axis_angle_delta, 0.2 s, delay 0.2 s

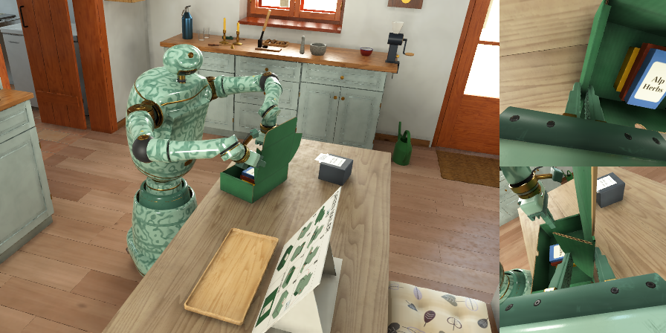R 631 -194 174, 10 82 -57, 99 -15 -3, 35. L 550 39 72, -1 1 -100, -14 -99 0, 9. Base. Camera 1263 -1427 893, -42 78 -47, 87 49 4

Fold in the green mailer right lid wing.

right position: 0.2 0.2 -0.1; rotation: 0.08 0.18 0.98 0.3; gripper: 0.0
left position: 0.0 0.0 -0.1; rotation: -0.27 0.14 -0.95 0.4; gripper: 0.0
base: 0.0 0.0 0.0
